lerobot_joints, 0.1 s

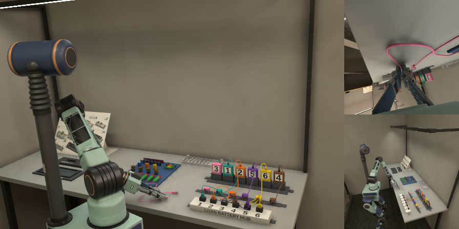R joints -77 50 -28 129 -65 39 -15, 419 101 871, 59 -60 -54, 72 70 0, 5. Torso joints 362. Base. Camera -632 -895 1644, 73 63 -26, 64 -77 -6
{"j1.pos": -76.7, "j2.pos": 50.0, "j3.pos": -28.3, "j4.pos": 128.7, "j5.pos": -65.3, "j6.pos": 38.6, "j7.pos": -15.2, "grip.pos": 3, "t1.pos": 361.5, "forward.pos": 0.0, "left.pos": 0.0, "turn_left.pos": 0.0}

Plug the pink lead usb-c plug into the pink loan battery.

{"j1.pos": -76.6, "j2.pos": 46.4, "j3.pos": -29.0, "j4.pos": 130.3, "j5.pos": -66.0, "j6.pos": 38.7, "j7.pos": -17.0, "grip.pos": 0, "t1.pos": 361.6, "forward.pos": 0.0, "left.pos": 0.0, "turn_left.pos": 0.0}
